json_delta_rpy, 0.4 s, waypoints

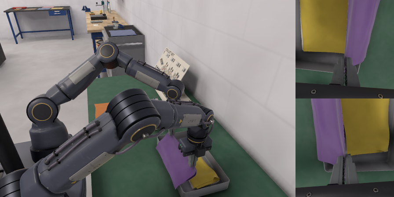R 583 -95 982, 0 1 -100, 100 3 0, 2. L 576 95 982, 0 0 -100, -100 -3 0, 2. Base. Camera 261 -570 1596, 25 82 -51, 96 -29 0

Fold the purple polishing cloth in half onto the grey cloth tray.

{"right": {"position": {"x": 34.5, "y": -0.5, "z": -30.2}, "rotation": {"roll": 0.0, "pitch": -0.2, "yaw": 0.0}, "grip": 0.00}, "left": {"position": {"x": 34.8, "y": 0.1, "z": -28.3}, "rotation": {"roll": 0.0, "pitch": -0.2, "yaw": 0.0}, "grip": 0.00}}
